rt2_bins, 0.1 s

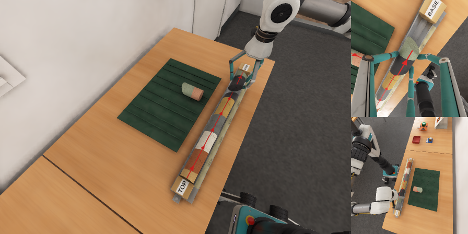R 377 -494 73, 1 0 -100, -99 14 -1, 49, tips 0 -40 200, 21 17 200, -18 17 200. Base. Camera 445 49 584, 21 -46 -86, -92 -39 -1

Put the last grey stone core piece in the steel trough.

0 128 128 121 128 128 128 206 128 128 128 128 128 128 128 128 128 128 128 128
